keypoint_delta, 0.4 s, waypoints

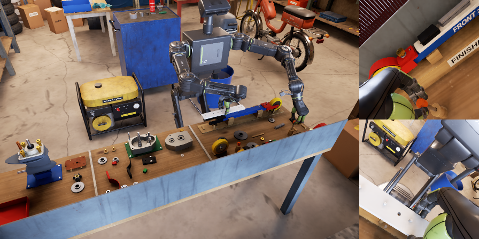R 283 929 1221, 0 100 1, -37 -1 93, 37, tips 14 19 124, 24 71 125, 6 71 125, -10 43 56, -22 42 51. L 719 975 1174, 0 100 0, -35 0 94, 8, tips 15 -34 124, 25 -58 126, 6 -57 125, -11 -43 56, -22 -42 51. Base. Camera 1089, 1 64 77, 100 -1 0

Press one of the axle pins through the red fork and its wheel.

R500499500495501514506501486t502520495i499490498m500490496r500500500l500500500 L500460500504500493498500508t504473488i496516493m499511494r500500500l501501501 B500500500
